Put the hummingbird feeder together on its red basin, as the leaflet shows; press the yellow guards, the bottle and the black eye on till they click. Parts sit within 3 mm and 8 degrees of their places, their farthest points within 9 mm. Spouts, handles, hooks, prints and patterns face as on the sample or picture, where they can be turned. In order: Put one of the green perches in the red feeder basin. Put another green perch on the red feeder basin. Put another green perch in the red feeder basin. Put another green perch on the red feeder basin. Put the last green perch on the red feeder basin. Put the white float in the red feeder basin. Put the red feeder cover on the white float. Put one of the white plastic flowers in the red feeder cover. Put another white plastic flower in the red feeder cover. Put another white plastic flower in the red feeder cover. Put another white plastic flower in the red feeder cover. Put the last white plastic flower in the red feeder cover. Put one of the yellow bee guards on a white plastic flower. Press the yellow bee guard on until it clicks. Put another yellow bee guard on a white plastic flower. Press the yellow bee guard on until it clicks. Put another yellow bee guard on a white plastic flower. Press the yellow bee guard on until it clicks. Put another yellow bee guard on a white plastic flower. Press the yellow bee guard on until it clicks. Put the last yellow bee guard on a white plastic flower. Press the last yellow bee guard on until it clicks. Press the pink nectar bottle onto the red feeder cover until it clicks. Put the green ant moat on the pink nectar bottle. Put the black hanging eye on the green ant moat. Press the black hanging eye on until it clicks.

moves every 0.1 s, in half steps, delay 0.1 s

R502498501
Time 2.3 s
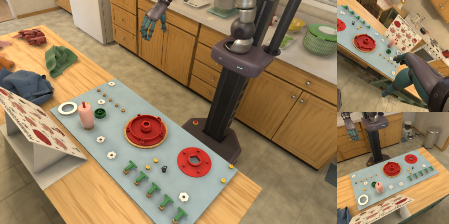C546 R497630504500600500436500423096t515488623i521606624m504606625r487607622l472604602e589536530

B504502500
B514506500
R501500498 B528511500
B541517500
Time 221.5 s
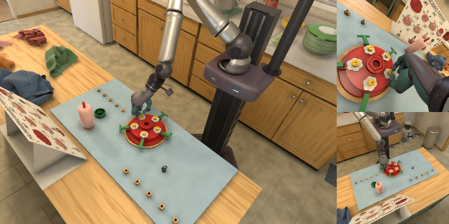C546 R486695432500600500415500448002t517534606i519557608m507544574r490540566l479539559e521577506

Rt500502500i500500499r500501500
R502500501t500503498i500496498m500500499r500500499l500500499
R502506501t500500501i499502501m500500501r500500501l500499500
R502514501
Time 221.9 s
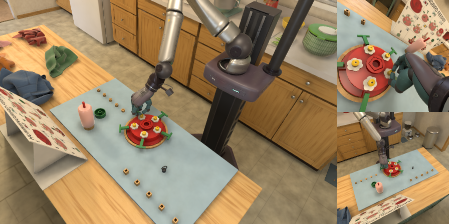C546 R486695432500600500415500448000t517537606i519555607m507544574r490540566l479539559e521577506

R504520501t500499501l500500501
R504522501
R505528503
R505532503i499502502
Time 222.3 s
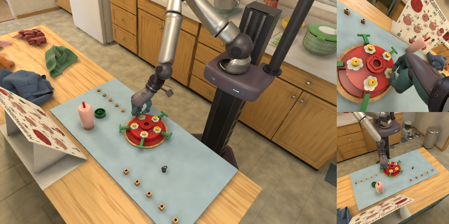C546 R486696432500600500415500448000t517537605i519556606m507544575r490540566l478539560e520580507

R505530503t501501501i500499501m500500499r500500499l501500499
Rt501506499i501495500m500500497r500500497l501500497
Rt502511496i502489497
Rt503517492i503484493m500500497r500500497
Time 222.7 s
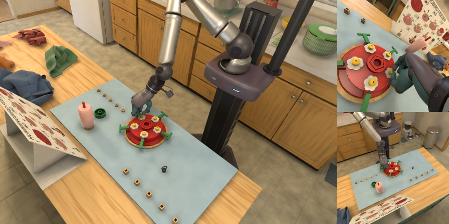C546 R486697432499600499415499448000t517538602i519557604m507544574r490540566l479539559e519581508

Rt503517492i502483493m500500497r500500497l501500497
Rt502514494i501486494m500500497
Rt503512495i502488496m500500497r500500497
Rt502511496i501489497m500500497r500500497l500500498
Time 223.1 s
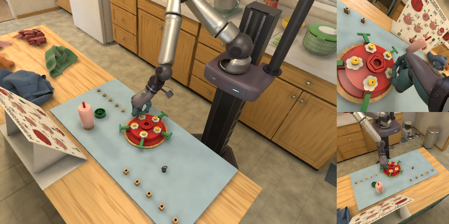C546 R486698432500600499415499448000t517542601i520554602m507544570r490540562l479539555e519581508

R506518502t502509497i501490498m500500497l500500498
R504510501t502508498i501491499m500500497r500501497l500501498
R504500501i500492499m500500497l500501498
R504492499t501507498m500500497
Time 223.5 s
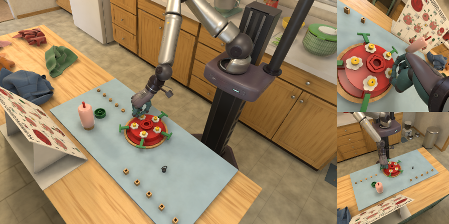C546 R486697432500600499415499448000t518542602i521553603m507544566r490540559l479540553e519581508

R502482499t501505498i499494499m500500499
R502472501t502500500i500500501m500499503r500500503l500500503
R502464501t501494502i499506502m500499507r500499504l500501505e523456485
R502460501t501492503i499508503m500500506r500500508l500499506
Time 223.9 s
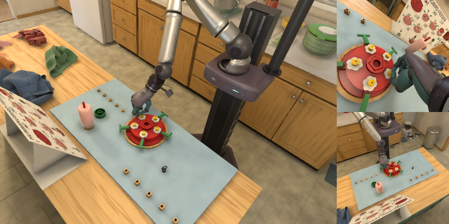C546 R486695432500600500415500448000t517541604i519552605m507544564r490541558l479540552e521578507

R502468501t500493502i499507502m500500504l500499503
R502480499m500500502r500501503l500500502
Rm499500504r500500502l500500502
Rr500500501
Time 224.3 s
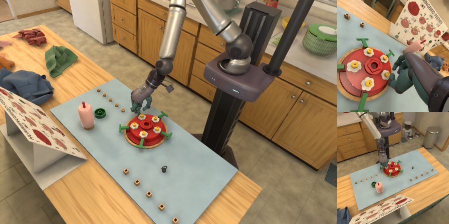C546 R486690432500600500415500448003t518534606i518560608m507543571r490540565l478540558e524572504

R502498501m500500502
Rm500501501
R502500501t500494500i499506500l501499500
R504508501500504500500t500492502i499507500
R504516499499510502500
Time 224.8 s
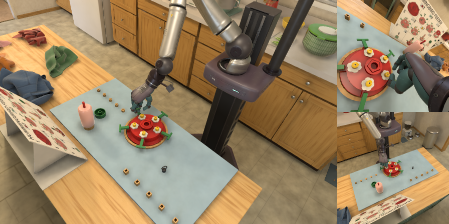C546 R486690432500600500415500448006t518532606i518562608m506544574r490540566l478539560e524571504

R507524498500514500500t499497500
R507524498500514500500
R507518498500510500500
hold
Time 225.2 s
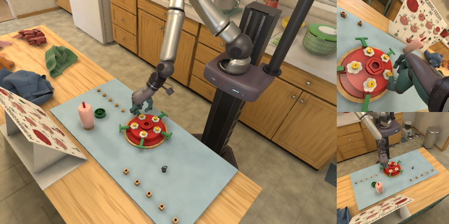C546 R487693431500600500412500453015t517526607i517568608m506544574r490540566l479539559e522576505

hold
R502500501
hold
hold
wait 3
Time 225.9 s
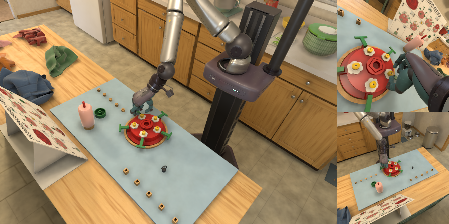C546 R487694431500600500411500455015t517526606i517568608m506544574r490540566l479539559e520577505

hold
R499508502
R499516504
R499526504
R499526502
R502520501
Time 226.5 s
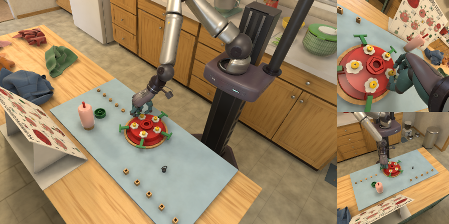C546 R487697432500600500411500455015t517526606i517568608m506544574r490540566l479539559e519580506

hold
hold
Rt501505500i501495500
hold
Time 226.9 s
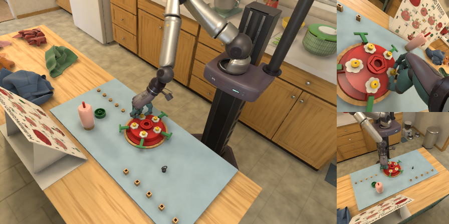C546 R487699431500600500411500455015t517526606i517568608m506544574r490540566l479539559e518583506

Ri500495500
Ri500495500
Rt500501500i500495500
Rt500502500i501495500
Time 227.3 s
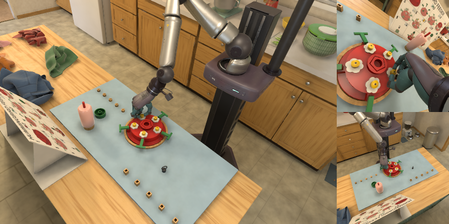C546 R487699431500600500411500455007t518531606i518562608m506544574r490540566l479539559e518583506

Rt500499499i500499499
Rt500501499i500497498m500500499r500500499l500500499
Rt500504498i500495497m500500497r500500497l500500497
Rt500505498i501495497l501500497
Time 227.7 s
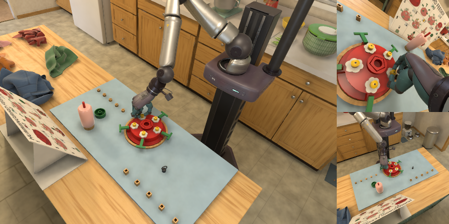C546 R487699431500600500411500455006t518531606i518560608m506544574r490540566l479539559e518583506

Rt500506498i501493497m500500497r500500497
Rm500500497r500500497l501501497
Rm500500497
Rm500500497r500500497
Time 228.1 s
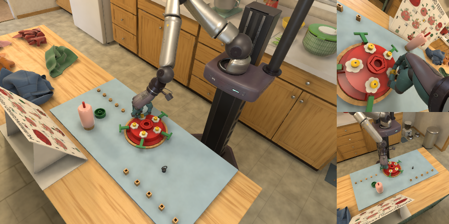C546 R487699431500600500411500455005t518532606i518560608m506544570r491540562l480539555e518583506

Rm500500497r500500497l500500498
hold
Rm500500497r499501497l500500498
hold
R499500498m500500497l500501499
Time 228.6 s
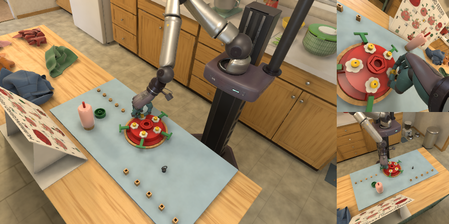C546 R487699431500600500411500455005t518532606i518560608m506544566r490540559l479540553e518583506

Rt500503499i500496499m500500499
Rt501500500i500499500m500500502r501499501l500500501
Rt500498500i500502500m500500502
Rt500495501i500504499
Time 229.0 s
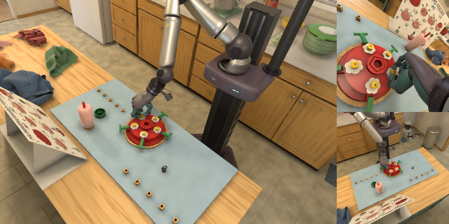C546 R486699431500600500411500455005t518532607i518560608m506544564r490541557l479540552e518583506

Rt500495500i500505499
Rt500496500
Rt500500499m500500504r499500502l500500502
Rm500500506r499501505l500500503
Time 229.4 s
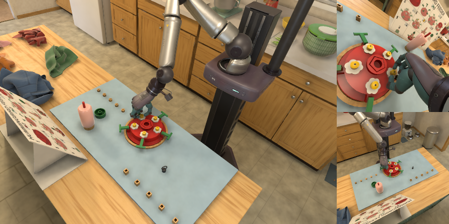C546 R486699431500600500411500455013t518527607i518565608m506544566r491540558l479540553e518583506

R501492502m500500506l500499503
R503482503m500500505r500500504l500500502
R504472501r500500502l500500502
R506468502r500500502
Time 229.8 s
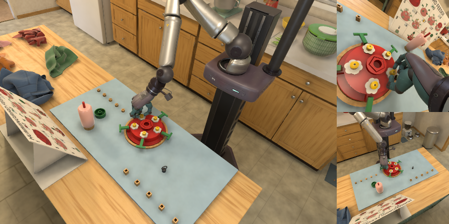C546 R486698431500600500411500455012t518528606i518565608m506544572r490541563l478539556e518582506

R506474500m500500501r500500502l500500502
R504484501
hold
Rl501500501
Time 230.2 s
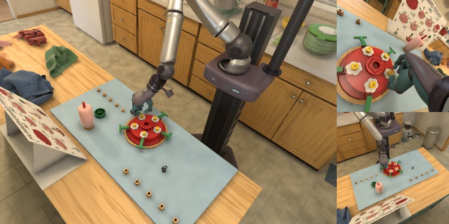C546 R487694431500600500411500455012t518528606i518565608m506544574r490540566l478540558e521577506

R502498501
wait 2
R502484501
R502472501
R502472501
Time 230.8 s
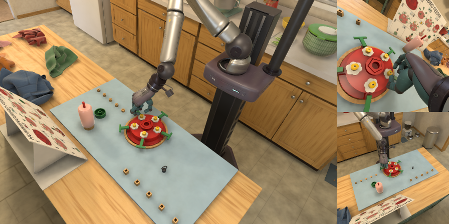C546 R487694431500600500411500455012t518528606i518565608m506544574r490540566l479540559e521577505

R502482501
hold
hold
R502498501
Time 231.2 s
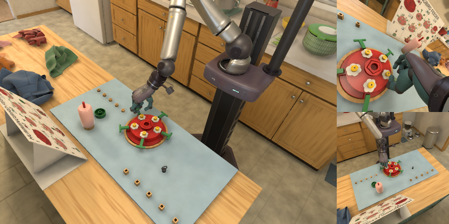C546 R487690431500600500411500455012t518528606i518566608m506544574r490540566l479540559e523573505

hold
Rt500499502i499502503m500500501
Rt500493509i499510511m499501512
Rt501479517i501524517m499512533
Rt500468516i505534513m499541547
Rt498469508i504527505m500555537
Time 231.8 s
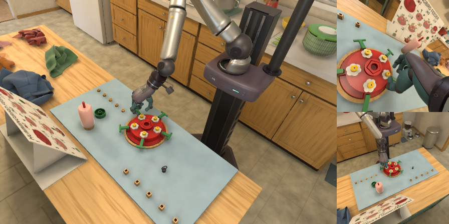C546 R487690431500600500411500455025t518521615i517577619m505544588r490540566l479540559e523573505

Ri505515500m501550519
Rt497490498i503506499m501529503
hold
hold
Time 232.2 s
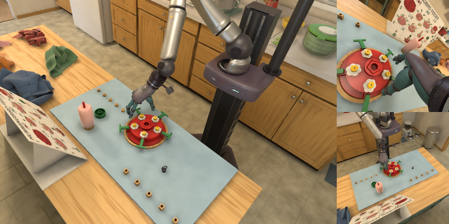C546 R487690431500600500411500455096t516490624i523605624m506602626r490540566l479540559e523573505

Rt500499500
R500486500
R498464499
R482436497500502500500t500512501i500488501m500488500
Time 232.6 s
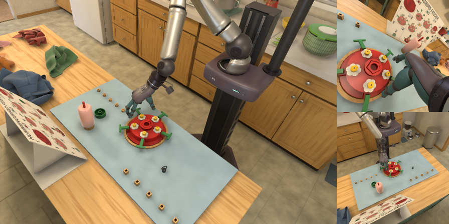C546 R486689431500600500411500455096t515487623i524606624m506606625r490540566l479540559e523573504

R456416495t500513501
R423412488502504501500t500514501i500487500m500488500
R393424482500506500500t500501500i500502500m500501500
R374438475499508502500t500504500i500499501m500498500r500500498l500500499
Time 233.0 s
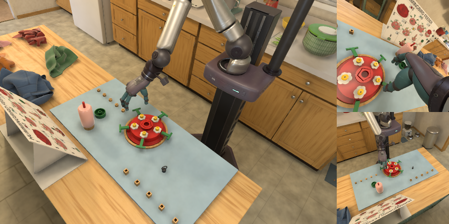C546 R481679431500600500410501456078t515501626i523593625m506594625r490540566l479540559e531561498

R364450474498508501500t500500499i500499500m501500500r499500500l500499501
R362456476499508502500t500504500i500495500m500496500r500500499l500499500e452546500
R363460478500508500500t500506500i500495500m500495500r500500498l500500498
R365460479500508500500t500499500i500501500m500499500r500500501l500500501
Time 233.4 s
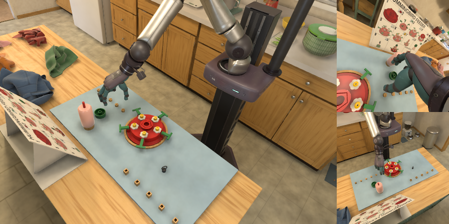C546 R456669426500600500408500460074t515503625i523591626m506593625r490540565l479539559e529560490

R365462479500508500500t500504500i500499500m500498500r500500501l501500500
R375482479t500496499i500503499l500500502
R393518484499506502500t500502500i500499500m500497500l501500500
R422548490t500498500i500501500m500499500e448578478
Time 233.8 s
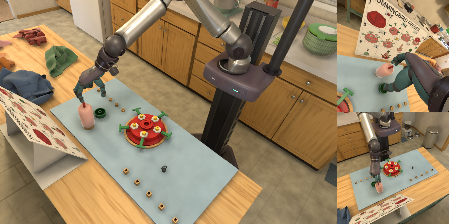C546 R434664422501600500407501464072t515504625i523591625m506590625r490540566l479539559e519573490

R456558495i500499500m500501500e463560484
R482544497e478536490
R498524499e492514492
hold
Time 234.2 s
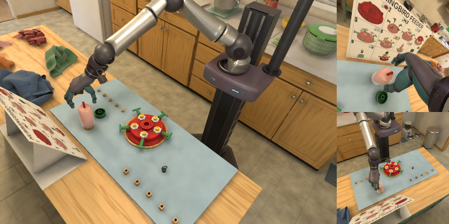C546 R426673421500600500406500466072t515503625i523590625m506590625r490540566l479539559e512583487

R504502501500500500500
hold
hold
hold
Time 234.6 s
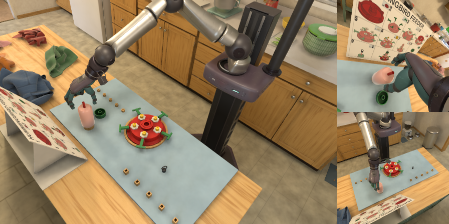C546 R426673421500600500406500466072t515503625i523590625m506590625r490540566l479539559e512584487

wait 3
R504510499
R504522499
R504534499
R504536499
R504532499
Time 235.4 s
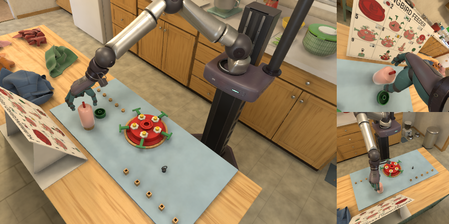C546 R426676421500600500406500466072t515503625i523590625m506590625r490540566l479539559e511585486

R504524499
hold
hold
R502500501
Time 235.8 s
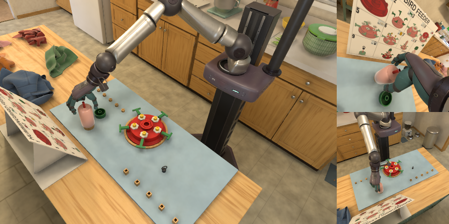C546 R427681421500600500406500466072t515503625i523590625m506590625r490540566l479539559e510587485

Rt500503500i500495500m500495500
hold
Ri500495500m500495500
Rt500503500i500495500m500495500
Ri500495500m500495500
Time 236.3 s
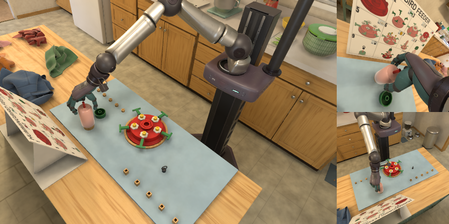C546 R426681421500600500406500466065t515506625i523586625m506586625r490540566l479539559e510587485

Rt500503500i500495500m500495500
Rt500503500i500495500m500495500
Rt500503500i500495500m500495500
Rt500503500i500495500m500495500
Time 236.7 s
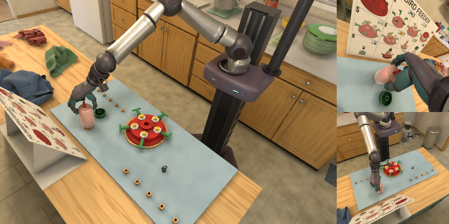C546 R426681421500600500406500466056t515509625i523580625m506580625r490540566l479539559e510587485

Rt500500499i500499500m500499500
Rt501517498i500493499m500493498r500500499l500500499
Rt502533494i499486497m500486496r500500497l500500498
R504494501t503544488i498480495m499480493l500500497
